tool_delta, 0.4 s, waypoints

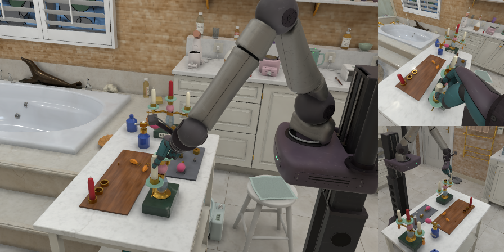R -80 554 872, -48 88 4, 6 -1 100, 5, tips 15 34 123, 16 63 125, 7 45 62, -10 43 56, -22 42 50. Base. Camera 1602, 2 44 90, 100 -4 0

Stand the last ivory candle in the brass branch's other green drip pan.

R492499515500500500495t506539479i509458475m500500500r500500500l500500500
